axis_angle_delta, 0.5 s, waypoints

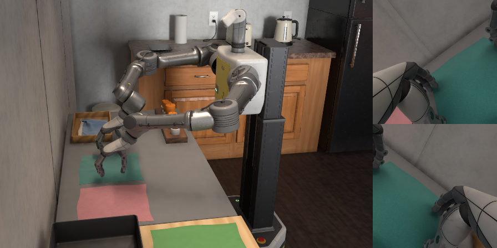R 670 182 43, 1 0 -100, 100 0 1, 62, tips 12 12 134, 25 90 136, 7 90 135, -11 90 132. L 676 381 42, 2 -1 -100, -100 0 -2, 62, tips 12 -12 134, 25 -90 135, 6 -90 135, -11 -91 131. Base. Camera 728 1896 853, -21 -90 -38, -98 21 3

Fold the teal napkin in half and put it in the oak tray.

right position: 0.3 -0.1 -2.7; rotation: -0.17 0.17 0.97 0.6; gripper: 6.2; thumb: 0.0 0.0 0.0; index: 0.0 0.0 0.0; middle: 0.0 0.0 0.0; ring: 0.0 0.0 0.0
left position: 0.4 -0.1 -2.7; rotation: 0.71 0.41 0.57 0.8; gripper: 6.2; thumb: 0.0 0.1 0.0; index: 0.0 -0.1 0.0; middle: 0.0 0.0 0.0; ring: 0.0 0.0 0.0
base: 0.0 0.0 0.0
